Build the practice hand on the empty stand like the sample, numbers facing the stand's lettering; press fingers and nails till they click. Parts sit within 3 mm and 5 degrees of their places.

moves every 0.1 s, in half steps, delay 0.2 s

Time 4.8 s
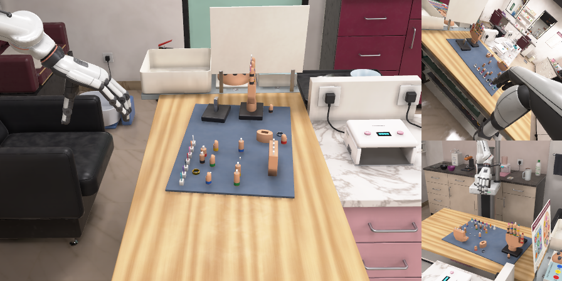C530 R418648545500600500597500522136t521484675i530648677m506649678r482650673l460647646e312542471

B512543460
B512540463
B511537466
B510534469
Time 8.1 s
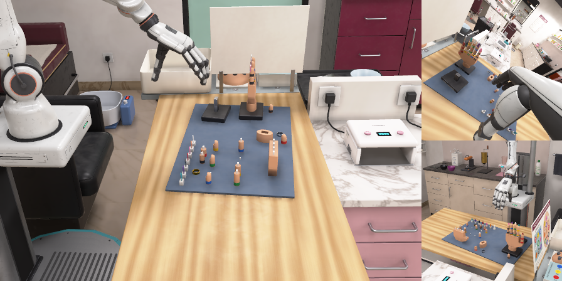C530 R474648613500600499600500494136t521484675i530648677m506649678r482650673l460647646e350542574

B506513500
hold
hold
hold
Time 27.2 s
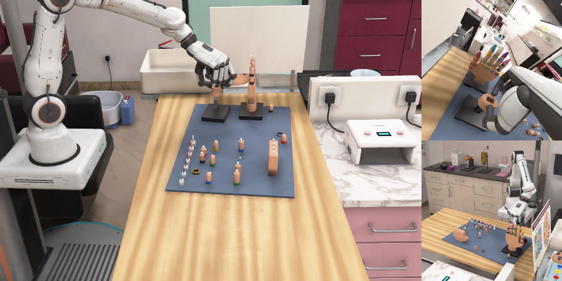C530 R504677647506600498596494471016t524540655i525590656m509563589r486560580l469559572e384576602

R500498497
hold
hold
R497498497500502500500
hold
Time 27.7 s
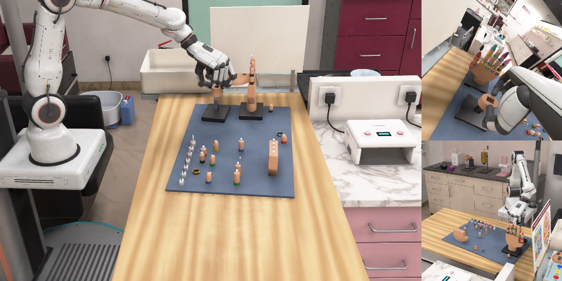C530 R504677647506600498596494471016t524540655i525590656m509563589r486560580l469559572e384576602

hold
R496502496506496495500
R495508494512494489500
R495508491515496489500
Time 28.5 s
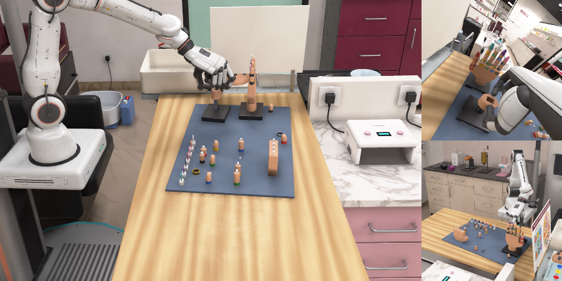C530 R503679647512599507596490474016t524540655i525590656m509563589r486560580l469559572e381575599

R499512499
R497510497
R499508496
R500504497
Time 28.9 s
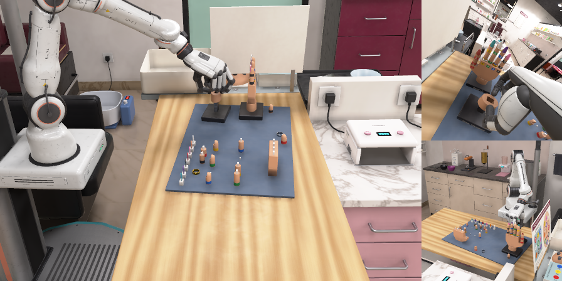C530 R503682647513599508596489474016t524540655i525590656m509563589r486560580l469559572e381575599

hold
R499500499
hold
hold
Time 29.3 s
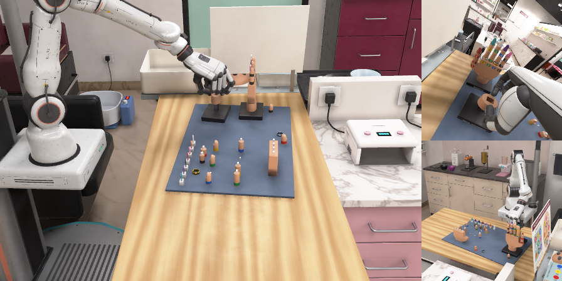C530 R503683647513599508596490474016t524540655i525590656m509563589r486560580l469559572e382575600

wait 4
R500498497
hold
hold
R500512497
R500526497
R500536497
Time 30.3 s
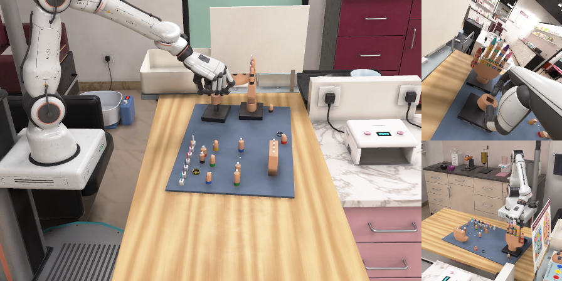C530 R503684647513599508596490474016t524539655i525590656m509563589r486560580l469559572e382575600

R500534497
R499528496
R499524496
R499516496
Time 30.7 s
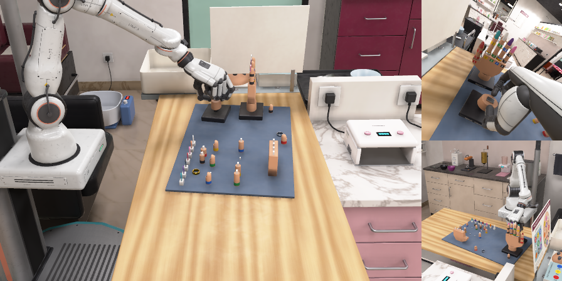C530 R503690647513599508596490474016t524539655i525590656m509563589r486560580l469559572e385576602

R499510496
hold
hold
R500502497t501509497i501493497r500501499
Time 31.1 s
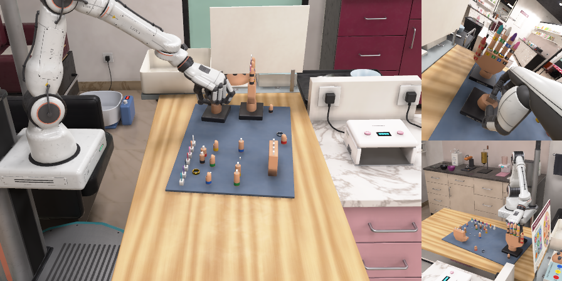C530 R503694647513599508596489474016t524539655i525589656m509563589r486560580l469559572e386576602

R500500497t500503499i500498499r500501500
Rt500499500i500501500r500499500
R499498496t500499500i500502500r500499500
R499490496t500498500i500503500
R499480499t500497500i500503500
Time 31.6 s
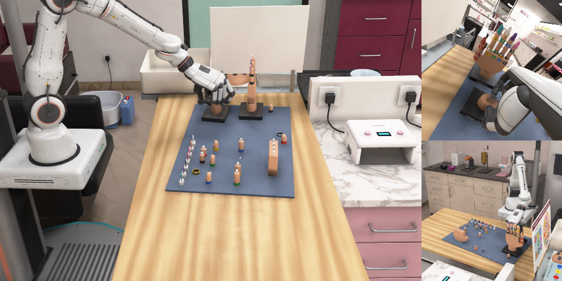C530 R503694647513599508596490474017t524538655i525590656m509563589r486560580l469559572e386577602

R499466499t499495500i499507500m500499502r500500502l500499502
R499458496t498494502i498509501m500499508r500499505l501496504
R505462482t499497501m500499508l500499506
R515472463m500500509r500498509l501499504
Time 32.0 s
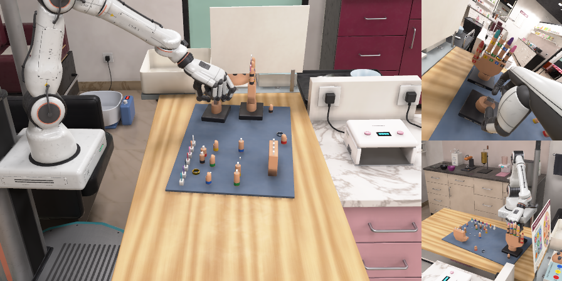C530 R503689646513599508596489473025t524533655i524596656m509563591r486559581l469558573e384576601

R524480443499498501500i500501501m500500508l501499507
R531482427497498503500m500500506r500499506
R539482411497498503500l501499505
R541484404499498501500m500500502r499500502
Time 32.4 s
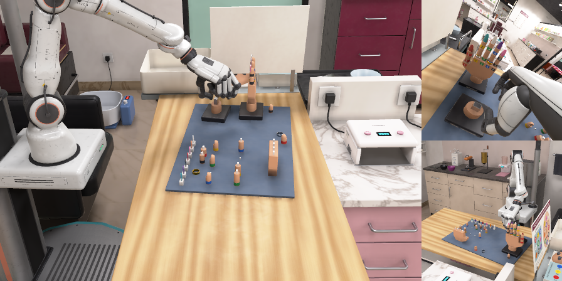C530 R507683637512599507596490474029t523531656i523601657m509562603r486557591l470556581e382575598

R542486400499498501500l500500501
R542486400496498501500r500500501
R544486399496498501500
R542488400496498501500
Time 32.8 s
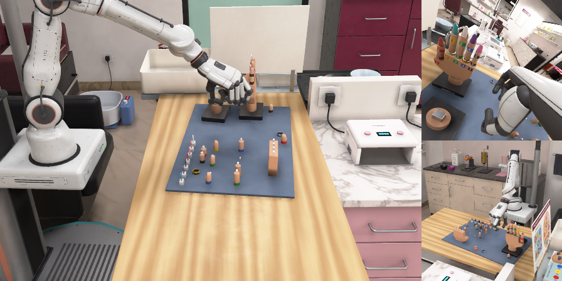C530 R516680616510599506597492476029t523531656i523602657m509562606r486557593l470555584e384575595

R542488400496498501500
R542490400496498501500
R544490399
R542492400496498501500
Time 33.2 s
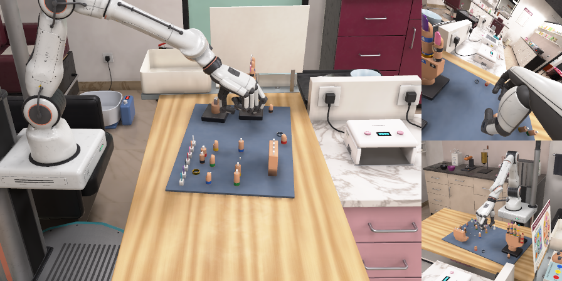C530 R526678595508600504597493478029t523531656i523602657m509562606r486557593l470555584e390577591

R541492402
R541492402494498500500
R539492403
R537494410497498500500
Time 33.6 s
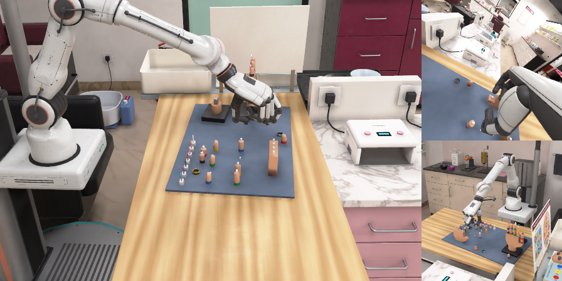C530 R536677573506600502598494480029t523531656i523602657m509562606r486557593l470555584e399580586

R531496427497498500500
R524498443
R515500465
R508502476
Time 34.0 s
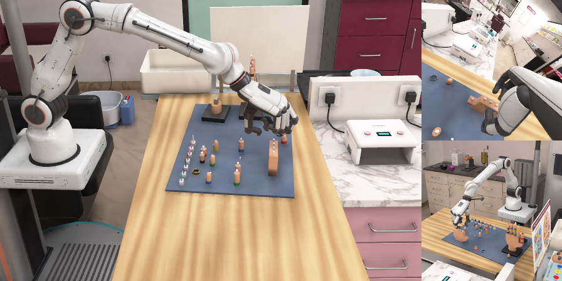C530 R543676554505600500598495481029t523531656i523602657m509562606r486557593l470555584e408585579

R502500490497500500500
R500498497
hold
hold
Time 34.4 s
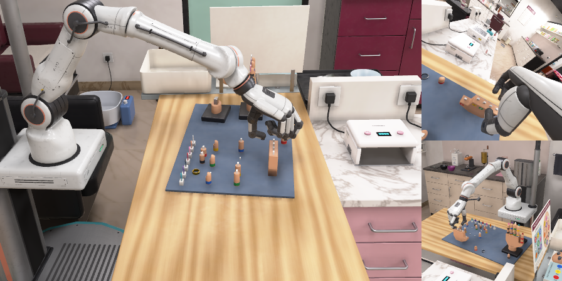C530 R545676550505600499598495482029t523531656i523602657m509562606r486557593l470555584e411587577

hold
R497498500
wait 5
R499498501
hold
hold
R497498500
hold
R497506500
R499518501
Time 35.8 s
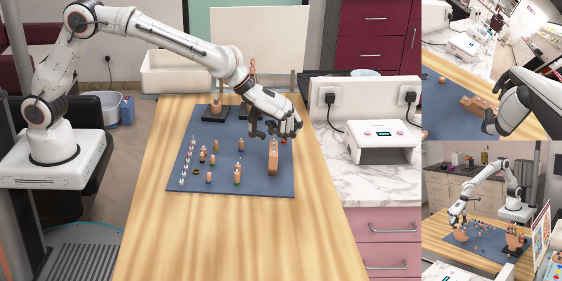C530 R545677550505600499598494481029t523531656i523602657m509562606r486557593l470555584e411587577

R500526500
R500524500
R499522501
R499520501
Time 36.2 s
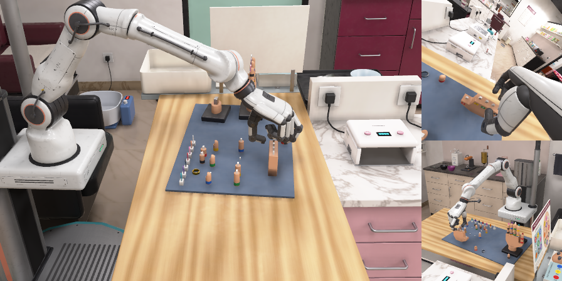C530 R545681550505600499598495481029t523531656i523602657m509562606r486557593l470555584e412588577

R497520500
R499516499
R497510500
hold
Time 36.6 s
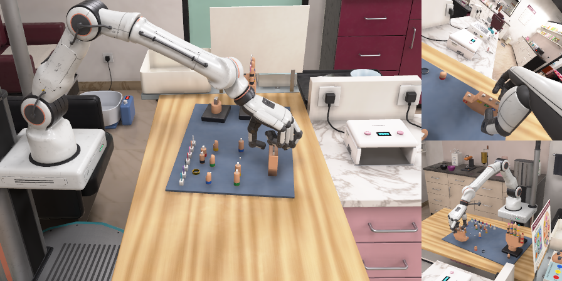C530 R545686550505600499598495481029t523531656i523602657m509562606r486557593l470555584e413589577

hold
hold
Rt500505499i500495499
hold
hold
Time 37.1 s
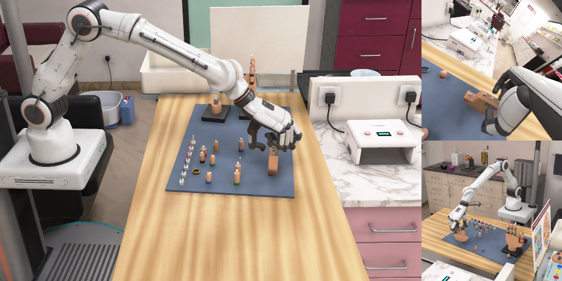C530 R545687550505600499598495481029t523531656i523602657m509562606r486557593l470555584e413589576

Rt501504500i501495500
Rt501504500i501495500
Rt501504500i501495500
Ri500495500
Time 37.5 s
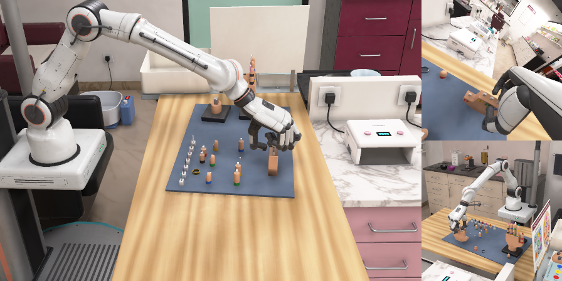C530 R545687550505600499598494481021t523537655i524596657m509562606r486557593l470555584e413589576

Rt500502500i500495500
Rt500503500i500495500
Rt500503500i501495500
Rt500499499i500499499
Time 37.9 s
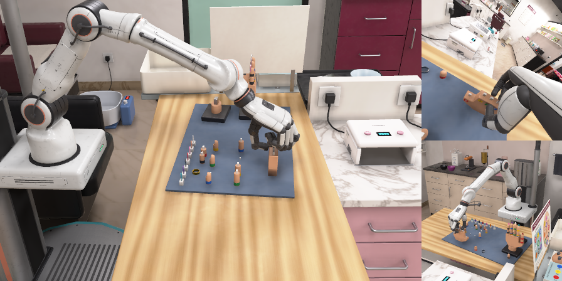C530 R545687550505600499598494481013t524541655i525589657m509562606r486557593l470555584e413589576

Rt500505498i501494497m500500498r500501498l500500499
Rt501512495i502489494m500499495r500500496l501501496
Rt502516494i503485493r500500496
R500492500m500500495r500500496l501501496
